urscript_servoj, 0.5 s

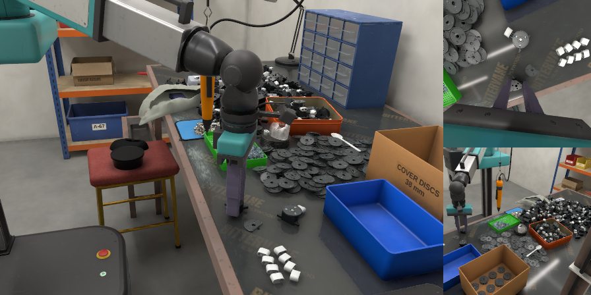R joints 44 75 157 0 -75 -14, 519 -457 771, 0 0 -100, -50 -86 0, 31. Torso joints 690. Camera 319 -1057 1196, 24 87 -43, 97 -26 2
servoj([0.7725, 1.3154, 0.157, -0.0008, -1.3169, -0.2462])
rq_move(193)
set_torso([0.690])

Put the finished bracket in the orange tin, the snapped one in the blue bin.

servoj([0.7549, 1.4145, 0.177, -0.0008, -1.4147, -0.4134])
rq_move(255)
